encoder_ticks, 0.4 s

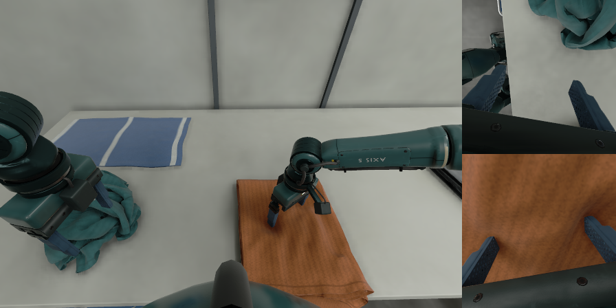R joints 91 38 -115 106 -96 66 -147, 424 -155 842, 0 1 -100, -58 82 1, 108. L joints 94 73 -85 140 96 -95 -33, 295 253 1003, 1 2 -100, 98 -18 1, 80. Torso joints 400. Base. Head 0 42. Camera 113 0 1335, 74 0 -67, 0 -100 0
3083,2482,743,3250,957,2798,378,108,3112,2873,1083,3642,3142,965,1674,80,400,0,0,2048,2049,2527

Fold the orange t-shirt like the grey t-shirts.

3095,2501,716,3331,927,2794,439,108,3113,2873,1083,3641,3143,965,1675,80,400,0,0,2048,2049,2527
